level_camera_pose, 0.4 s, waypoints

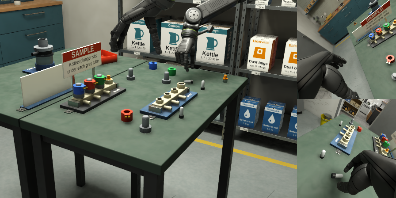R 169 387 1300, 20 98 -7, -58 6 -81, 15, tips 13 20 104, 13 58 105, 5 36 62, -8 34 56, -18 33 50. L -21 186 774, 0 100 0, 96 0 -29, 81, tips 13 10 103, 18 -89 104, 3 -90 105, -11 -90 102, -24 -88 86. Base. Camera 447, 1 37 93, 100 -2 0
R542597575520598493442506419015t500500500i500500500m500500500r500500500l500500500 L495547444500600500596500471081t500500500i500500500m500500500r500500500l500500500 B500500500

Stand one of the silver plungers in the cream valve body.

R537601574528596498492500400015m500499500
